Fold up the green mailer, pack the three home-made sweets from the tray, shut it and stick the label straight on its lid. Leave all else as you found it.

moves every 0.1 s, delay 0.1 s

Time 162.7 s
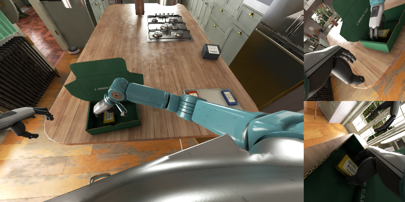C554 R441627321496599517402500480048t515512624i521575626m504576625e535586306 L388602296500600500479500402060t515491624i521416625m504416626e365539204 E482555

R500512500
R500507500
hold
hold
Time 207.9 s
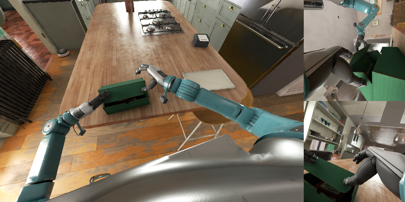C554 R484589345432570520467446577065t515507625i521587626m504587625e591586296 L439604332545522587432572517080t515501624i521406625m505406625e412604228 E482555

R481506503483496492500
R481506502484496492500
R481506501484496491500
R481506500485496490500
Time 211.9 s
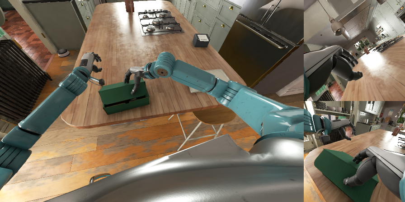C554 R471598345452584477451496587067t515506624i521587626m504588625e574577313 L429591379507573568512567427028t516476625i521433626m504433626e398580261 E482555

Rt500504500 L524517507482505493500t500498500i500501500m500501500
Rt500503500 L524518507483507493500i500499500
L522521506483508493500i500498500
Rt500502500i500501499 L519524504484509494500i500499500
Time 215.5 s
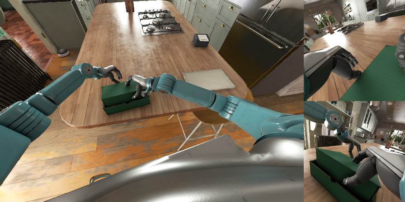C554 R470610348442582499453468582065t516506624i521584626m505588625e577586304 L447618378538592508490512401024t515473625i521434625m504434626e413564282 E482555

R500505498493501497500t500497500i500503500m500499500
R500503499490501496500t500498500m500499500
R500504499488501495500 L501501501
R500506499485501493500t500501500i500502500m499499501 L500496505t502504500
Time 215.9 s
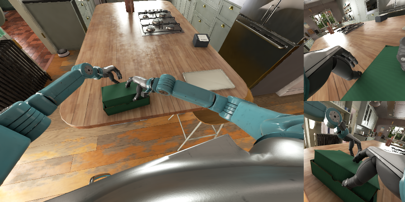C554 R471611347445583492454478586072t516501624i521586626m506590624e577586305 L447618378538592507490512401027t515476625i521434625m504434626e413564282 E482555

R499506499483501493500t500497500i500505500m499503501 L499486506t502503500
R499505500484501493500m498503501 L499472504t500498499
R499504501486501494500t500498500m498503500 L499469500t499495499
R499505501488500495500 L499480499
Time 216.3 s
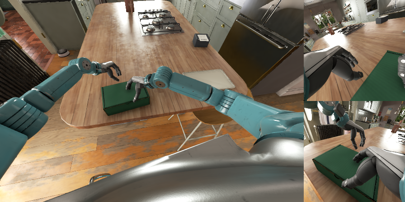C554 R471613346453584475454501589079t516498624i521591626m505593625e572582310 L447609380538592508491512401027t516476625i521434625m504434626e410560282 E482555

R500506501490500496500m499502500 Lt499497500
R500506501494500497500
L500501501
R500506499
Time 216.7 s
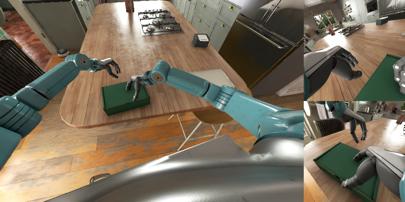C554 R470613346455584468454509588079t516498624i521591626m506593624e570581312 L447608380538592508491512401024t515473625i521434625m504434626e410560282 E482555

Rm497501502
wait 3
L500500502
hold
Rm497502502
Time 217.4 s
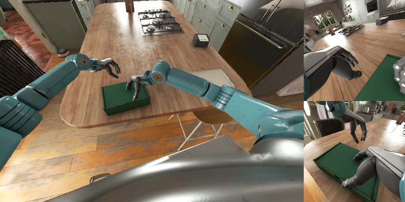C554 R470612346455584468454509588078t516498624i521591626m505592625e570581312 L447608380538592508491512401024t515473625i521434625m504434626e410560283 E482555

hold
hold
R501500499m497502501e500496503 L494490499500507503500t500501500i500499500m500498500
R501493499e500493505 L488480497499513507500t500507500i500493500m500493500
R500487500 L484476495499516509500t500512500i500488500m500487500
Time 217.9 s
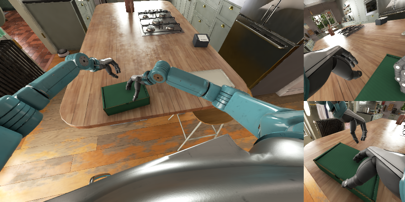C554 R471612346456584468454510588079t516498624i521591626m504594626e571580312 L446605380536593505484512402026t515474625i521433625m504433626e410557283 E482555

R503482501500501500500t499505501m500499500 L484479491499517509500t500516500i500484500m500485500
R520479505504504498500t499511500i500494499m501493499 L482482487499518509500m500488500
R539477511508506497500t499513500i500490499m502489499 L480486485498517509500
R550478515511508496500t500511500i500490500m501489500 L480488484499517509500
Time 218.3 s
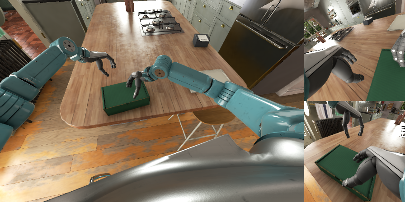C554 R474606347456585470456509590073t515503625i521589626m503592626e573577313 L439598376525597498462508408055t515488625i521418626m504418626e409552284 E482555

R552482516512508496500t500511500i500488500m501488500 L480490484499517509500
R552487516512508496500t500510500i500488500m500488500 L480490484499517509500
R552491517511508496500t500510500i500489500m500488500 L479490483498517509500
R553495518511509496500t500508500i500495500m500495500e539482483 L479490483498517509500
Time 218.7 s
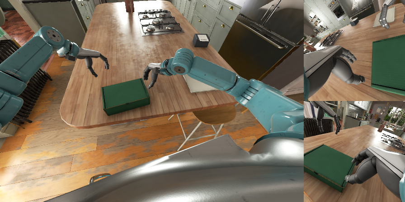C554 R495598354459591490467496594044t515517624i521574625m504577626e590572309 L430593369511599492441500420060t515491625i521416625m504415626e406547284 E482555

R553496519512509496500t500502500i500497500m500495500 L480490483498517509500
R553496519512508496500t500503500 L480490483499517509500
R552496518512508496500t500503499i500496499m500497499 L480490483499517509500
R553497518511509496500t500501500i501500500m500499500 L479490483498516509500e494487498
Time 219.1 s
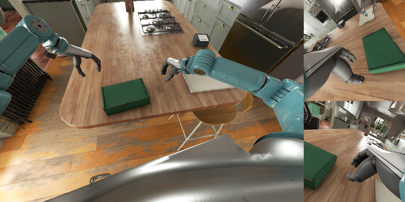C554 R521595363465593513480479596030t515524624i521568625m504569626e609562298 L419588361494599490421489439060t515491625i521416625m504415626e403542283 E482555

R553497518511509496500t500501500i500501500 L481491484498515509500e493487497
R553497519512509496500 L488494490499510506500
R552497519512508496500 L496498496
R552497519512508495500
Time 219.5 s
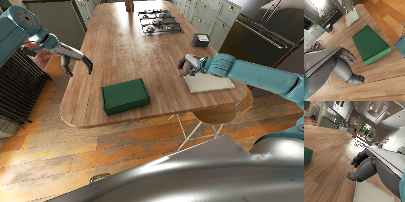C554 R543594372473591532490464593028t515525624i521568625m504568626e619552289 L412585356482598491413480454060t515491625i521416625m504415626e401539282 E482555

R553498519511509495500
R553498518511509496500
R553497518512509496500
R552497519512509496500
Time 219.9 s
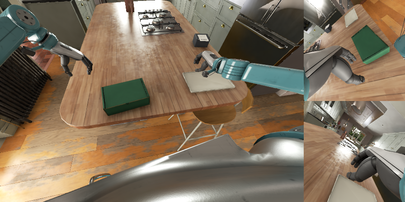C554 R563593379482586547498452587028t515525624i521569625m504568626e623545285 L412585356482598490413479454060t515491625i521416625m504415626e401539282 E482555

R552497519512509496500
R552498519512509496500
R552498519512509496500
R552498519512509496500
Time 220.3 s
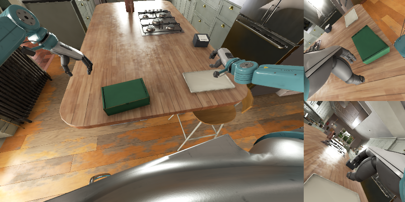C554 R588591388495576565505436576028t515525624i521569625m504568626e624540283 L412585356482598490414479454060t515491625i521416625m504415626e401539282 E482555

R552497519512509496500
R552498519512509496500
R553498520512509496500
R552498520512509496500e493524505
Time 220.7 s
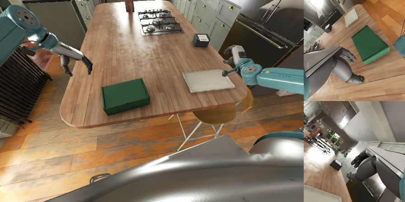C554 R611590397508564576510423563028t515525624i521569625m504568626e623546283 L413585356482598490414479454060t515491625i521416625m504415626e401539282 E482555

R549498518511508496500
R530498512507505497500
R511501504
R501499500
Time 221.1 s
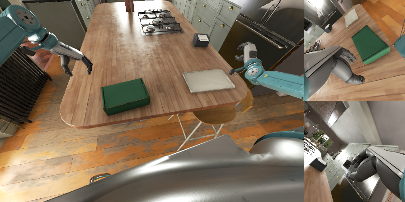C554 R627589403518554583512416552028t515525624i521569625m504568626e620553286 L412585356482598490414479454060t515491625i521416625m504415626e401538282 E482555

hold
hold
hold
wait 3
R500502500 L501503500
